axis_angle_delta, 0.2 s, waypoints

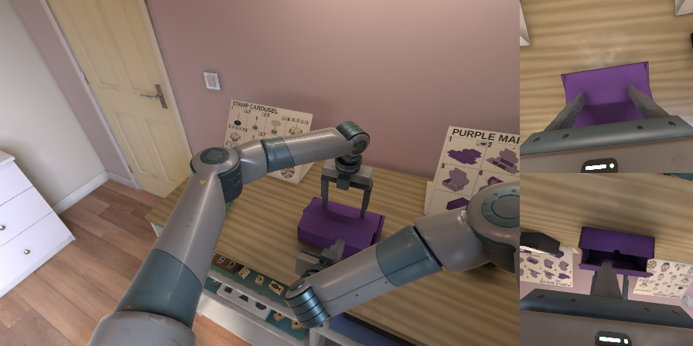R 606 130 124, 90 -5 -44, 5 100 0, 0. L 754 152 116, 7 0 -100, -5 -100 0, 103. Base. Camera 128 67 755, 68 39 -62, 43 -90 -10

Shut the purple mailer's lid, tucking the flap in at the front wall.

right position: 1.6 -0.1 -2.3; rotation: -0.06 -1.00 0.00 10.0; gripper: 0.0
left position: -0.1 0.0 -0.1; rotation: 0.50 0.58 -0.65 0.2
base: 0.0 0.0 0.0
